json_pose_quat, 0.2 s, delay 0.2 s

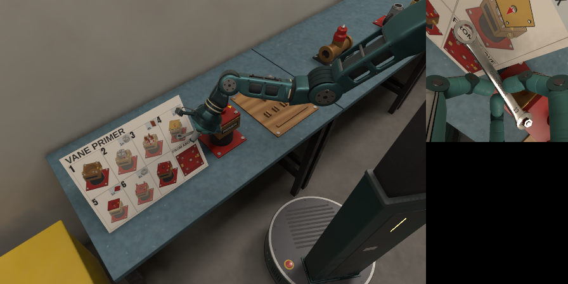R 220 555 158, 29 24 -93, 77 -64 8, 12, tips 0 -12 135, 15 9 137, -12 7 135. Base. Camera -452 591 950, 62 -8 -78, -15 -99 -2
{"arm": {"position": [0.220, 0.555, 0.158], "rotation": [0.044, -0.885, -0.424, -0.186], "gripper": 0.012, "thumb": [0.000, -0.012, 0.135], "index": [0.015, 0.009, 0.137], "middle": [-0.012, 0.007, 0.135]}, "base": [0.000, 0.000, 0.000]}

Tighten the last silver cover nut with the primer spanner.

{"arm": {"position": [0.211, 0.561, 0.158], "rotation": [0.047, -0.875, -0.434, -0.210], "gripper": 0.000, "thumb": [0.000, -0.012, 0.134], "index": [0.009, 0.006, 0.133], "middle": [-0.009, 0.005, 0.134]}}
